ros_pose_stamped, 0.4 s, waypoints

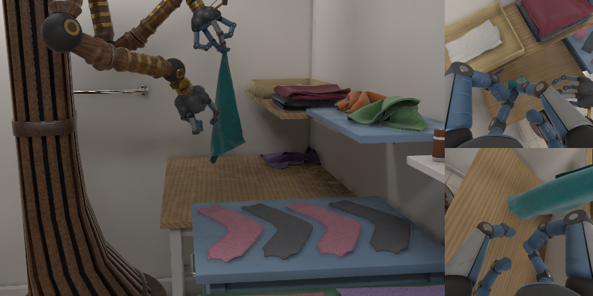R 457 -111 997, 48 50 -72, 83 -53 19, 30, tips 0 -22 175, 34 0 132, 0 27 179, -34 0 133. L 569 32 1268, 46 -25 -85, 6 -95 31, 1, tips 0 7 177, 34 0 132, 1 -13 180, -34 0 132. Camera 46 -1943 1282, 25 95 -20, 97 -26 -1
right_pose: {position: {x: 0.4567, y: -0.1111, z: 0.9972}, orientation: {x: -0.796, y: -0.476, z: -0.362, w: 0.098}}
right_gripper: {position: 0.0300}
right_thumb: {thumb_x: 0.0000, thumb_y: -0.0225, thumb_z: 0.1749}
right_index: {index_x: 0.0340, index_y: 0.0001, index_z: 0.1322}
right_middle: {middle_x: 0.0001, middle_y: 0.0271, middle_z: 0.1791}
right_ring: {ring_x: -0.0340, ring_y: -0.0002, ring_z: 0.1327}
left_pose: {position: {x: 0.5686, y: 0.0319, z: 1.2684}, orientation: {x: 0.960, y: 0.064, z: 0.230, w: 0.148}}
left_gripper: {position: 0.0014}
left_thumb: {thumb_x: 0.0000, thumb_y: 0.0075, thumb_z: 0.1772}
left_index: {index_x: 0.0343, index_y: -0.0004, index_z: 0.1320}
left_middle: {middle_x: 0.0012, middle_y: -0.0135, middle_z: 0.1799}
left_ring: {ring_x: -0.0338, ring_y: 0.0002, ring_z: 0.1322}

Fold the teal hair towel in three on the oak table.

right_pose: {position: {x: 0.4569, y: -0.1110, z: 0.9972}, orientation: {x: -0.796, y: -0.476, z: -0.362, w: 0.099}}
right_gripper: {position: 0.0278}
right_thumb: {thumb_x: 0.0000, thumb_y: -0.0199, thumb_z: 0.1726}
right_index: {index_x: 0.0344, index_y: 0.0002, index_z: 0.1322}
right_middle: {middle_x: 0.0001, middle_y: 0.0273, middle_z: 0.1791}
right_ring: {ring_x: -0.0344, ring_y: -0.0002, ring_z: 0.1328}
left_pose: {position: {x: 0.5686, y: 0.0320, z: 1.2686}, orientation: {x: 0.960, y: 0.064, z: 0.230, w: 0.148}}
left_gripper: {position: 0.0000}
left_thumb: {thumb_x: 0.0000, thumb_y: 0.0035, thumb_z: 0.1747}
left_index: {index_x: 0.0340, index_y: -0.0004, index_z: 0.1324}
left_middle: {middle_x: 0.0005, middle_y: -0.0057, middle_z: 0.1759}
left_ring: {ring_x: -0.0335, ring_y: 0.0004, ring_z: 0.1330}
